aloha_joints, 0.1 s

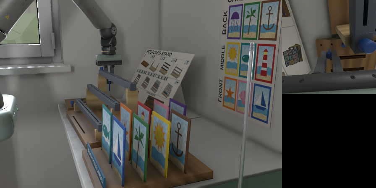R joints -15 34 13 98 -9 49 122, 527 226 134, 0 0 -100, -100 0 0, 12. Torso joints 461. Base. Camera 226 -974 348, 35 91 -22, 93 -35 0
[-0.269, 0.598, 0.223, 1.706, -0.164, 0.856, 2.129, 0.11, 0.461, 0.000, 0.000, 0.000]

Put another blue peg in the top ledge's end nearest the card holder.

[-0.204, 0.539, 0.224, 1.691, -0.141, 0.931, 2.048, 0.00, 0.461, 0.000, 0.000, 0.000]
